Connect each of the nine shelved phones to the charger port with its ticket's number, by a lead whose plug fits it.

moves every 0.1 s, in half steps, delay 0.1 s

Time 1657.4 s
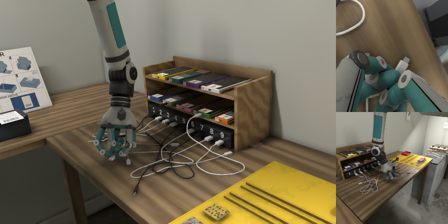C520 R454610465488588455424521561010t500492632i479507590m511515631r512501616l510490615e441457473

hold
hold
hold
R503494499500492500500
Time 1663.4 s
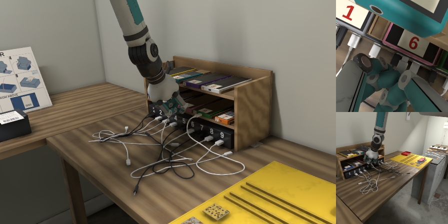C520 R498594512531588536525529408009t500495634i479507590m512516631r512501616l510490615e447445464

hold
hold
R500498500
R502498501
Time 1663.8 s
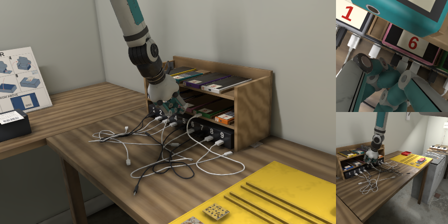C520 R498594512531588536524530408009t500495634i479507590m512516631r512501616l510490615e447445464

R502498501
R502496501
R502496501
hold
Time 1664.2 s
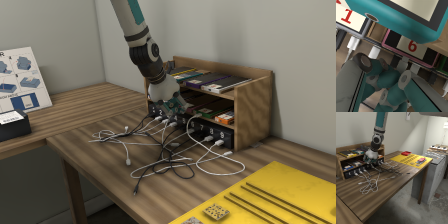C520 R499594513531588536525530408009t500495634i479507590m512516631r512501616l510490615e447446464

R501498498
hold
hold
R499498497
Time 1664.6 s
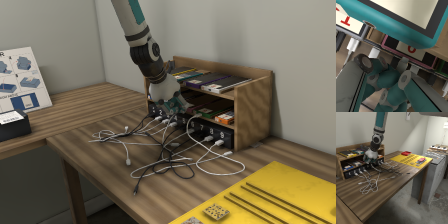C520 R499594513531588536524530408009t500495635i479507590m512516631r512501616l510490615e447446464

hold
hold
hold
hold
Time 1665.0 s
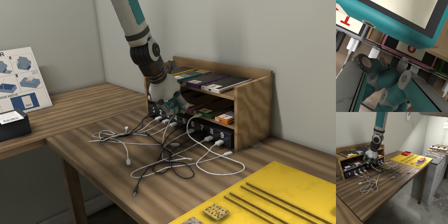C520 R499594513531588536525530408009t500495635i479507590m512516631r512501616l510490615e447446464

hold
hold
R494496494
R491498491
R495502493
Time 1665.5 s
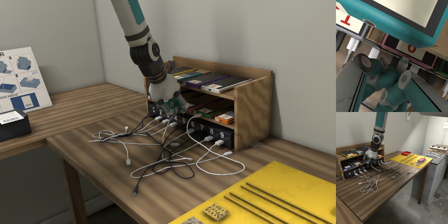C520 R499594512531588536525530408009t500495635i479507590m512516631r512501616l510490615e447445464

R498506495
R499504497
hold
hold
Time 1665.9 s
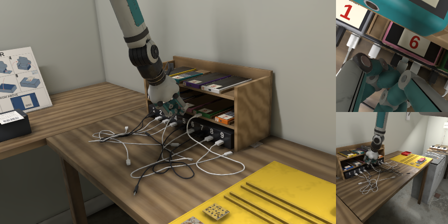C520 R499595512531588536524530408009t500495635i479507590m512515631r512501616l510490615e447446464

hold
R501498498
R503500499
R503500499
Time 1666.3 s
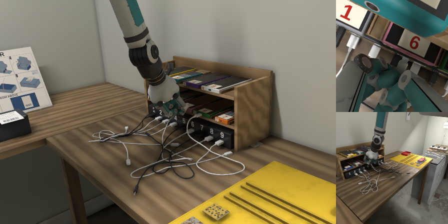C520 R499595512531588536525530408009t500494635i479507590m512516631r512501616l510490615e447447464

R503498499
R503498499
R502498501
hold
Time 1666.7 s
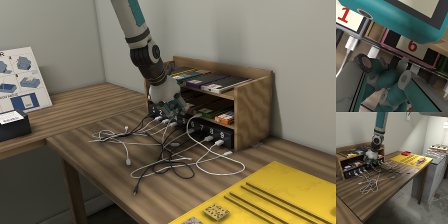C520 R500595512531588536524530408009t500495635i479507590m512516631r512501616l510490615e447447464

R503498499
R501498498
hold
hold
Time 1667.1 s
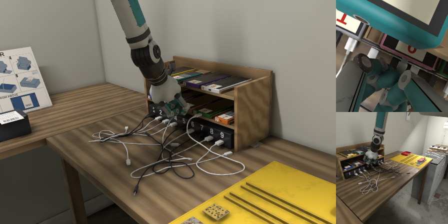C520 R500595513531588536525530408009t500495635i479507590m511516631r512501616l510490615e447447464

R499496497
hold
R501494498
R501494498
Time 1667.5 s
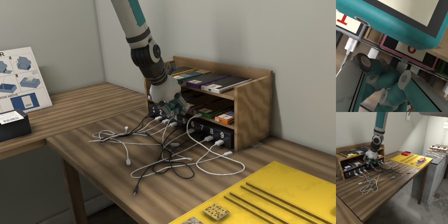C520 R500595513531588536525530408009t500495635i479507590m511516631r512501616l510490615e447447464

R501492498
hold
R500494500
hold
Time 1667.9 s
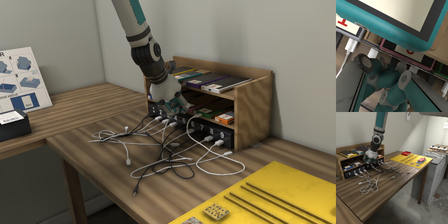C520 R500594513531588536525530408009t500495635i479507590m512516631r512501616l510490615e447446464

hold
hold
hold
hold
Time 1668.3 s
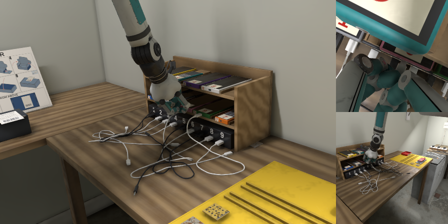C520 R500594513531588536525530408009t500495634i479507590m512516631r512501616l510490615e447446464

hold
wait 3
R500498500
hold
R501498498
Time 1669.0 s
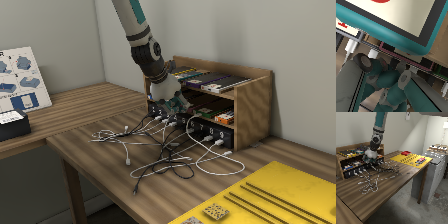C520 R500594513531588536524530408009t500495634i479507590m512516631r512501616l510490615e447446464

hold
R502498497
hold
hold
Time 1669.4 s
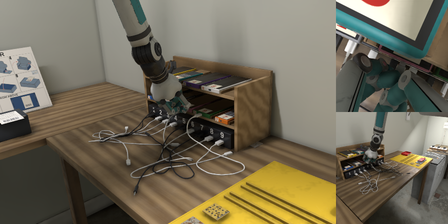C520 R501594513531588536525530408009t500495635i479507590m512516631r512501616l510490615e447446464

R498500499
hold
hold
hold
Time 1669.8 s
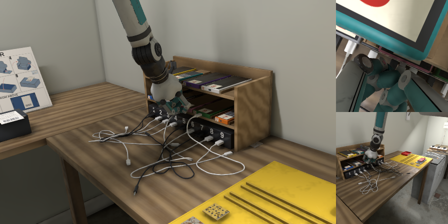C520 R501594513531588536524530408009t500495635i479507590m512516631r512501616l510490615e447447464

hold
R499500497
R499502497
R499504497
R501504498
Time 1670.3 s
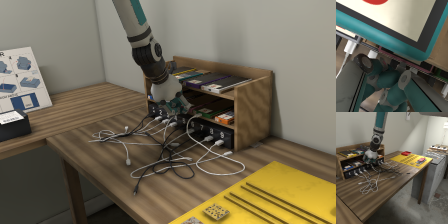C520 R501595513531588536525530408009t500495634i479507590m512516631r512501616l510490615e447447464

R498502499
R498500499
hold
hold
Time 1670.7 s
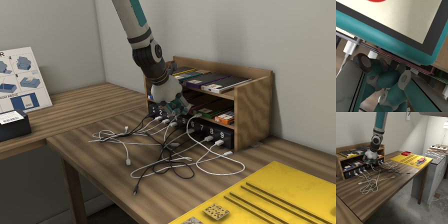C520 R501596514531588536525530408009t500495634i479507590m512516631r512501616l510490615e447448464

hold
R497498496
hold
hold
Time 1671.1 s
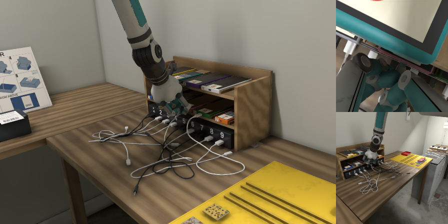C520 R501596514531588536525530408009t500495635i479507590m512516631r512501616l510490615e447448464

hold
hold
hold
Ri500500502r500498498l501502499
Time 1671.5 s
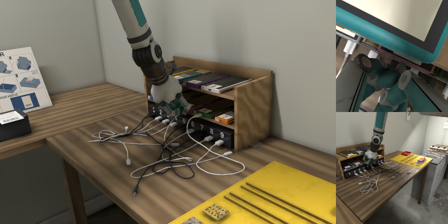C520 R501596514531588536525530408009t500495635i479507590m512516631r512501616l510490615e447448464

Rt500503497m498497498
hold
Rr500498498
R499498497
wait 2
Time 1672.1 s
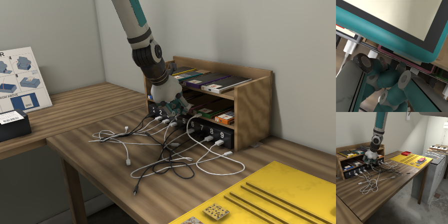C520 R501596514531588536525530408009t500495634i479507591m512515631r513502616l510490615e447448464

Rt500499500m500501500
hold
Rm500502501l501502499
Rt500499500m501502501
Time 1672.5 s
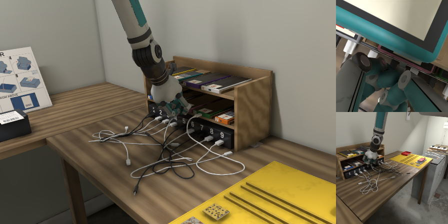C520 R501596514531588536525530408010t500494635i479507591m512516631r513502616l510490615e447448464

hold
Rt500499500m501501501
Rt500499500m501501501r500498498l501502499
Rr500498499
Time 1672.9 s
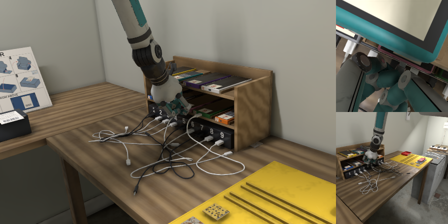C520 R501596514531588536525530408013t500492635i479507591m513518633r513502617l510489616e447448464

hold
Rt500499501
hold
hold
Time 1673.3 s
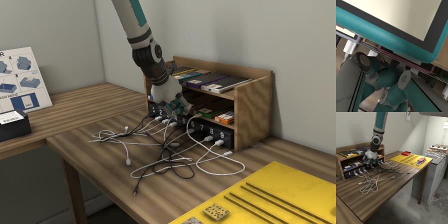C520 R501596514531588536525530408014t500491636i479507591m513518633r513502617l510489616e447448464

R496492495t500488503i501499502m503504506r497485484l506514484
R493484492
R488478489497500496500m503504505r497485483l506514484
R483478486496498491500m503504505
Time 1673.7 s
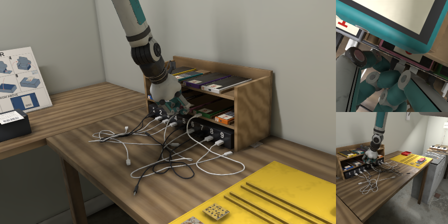C520 R500594513531588536525529408023t500481638i479507591m516522638r512501616l510490615e447446464

R481482485493496487500m503504505
R482488483492496482500m503504505l506514485
R483492481490496481500m503505505
R487492482492498482500m503504503
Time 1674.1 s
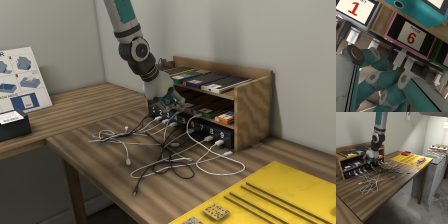C520 R496591509540586533530521407028t500479639i479507590m519526644r512501616l510490615e445441465

R490492485493498484500
R494494490496498491500
Rt500500501
R499498497
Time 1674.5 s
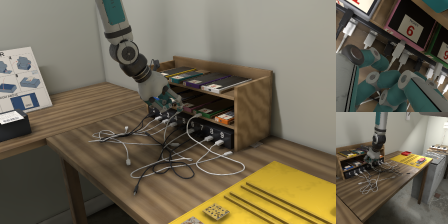C520 R495589507547583530533515407030t500479639i479507590m522530646r512501616l510490615e442440468

R499498497500500500500
Rt500499501
Rt500488502m495493501
Rt500479503
Rm496494500
hold
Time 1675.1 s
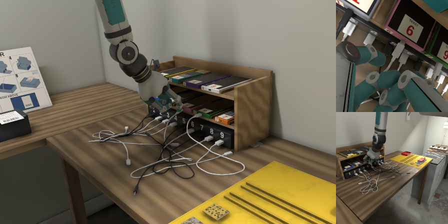C520 R495589507547583530533514407036t500464642i479507590m518525647r512501616l510490615e442440468

hold
Rt500498501
Rt500498501
Rt500498501
Rt500498501
Rt500498501
Rt500497502
hold
Rt500498501
Rt500510500m495493500
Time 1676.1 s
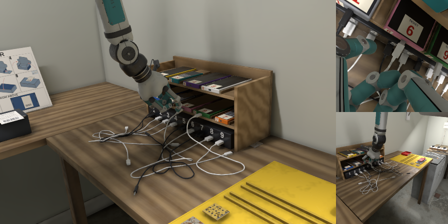C520 R495589507547583530533514407043t500453646i479507590m517523647r512501616l510490615e442440468

Rt500523500
Rt500522500
hold
Rt500504500
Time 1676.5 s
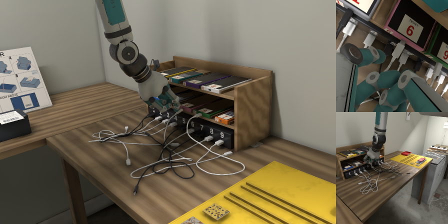C520 R495589507547583530533514407022t500476646i479507590m512517647r512501616l510490615e442440468

Rt500501500
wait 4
R507510508497510496500t500501499r499495496l502504496
R514520517497516494500
R510522515498512495500t500501499
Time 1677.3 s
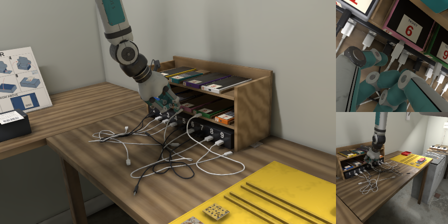C520 R496590508549583528530513406021t500477646i479507590m512516647r512501616l510490615e442442469

R507516504t500501499r499496496l502504496
R502508497t500501499
Rt500501499
Rt500501499
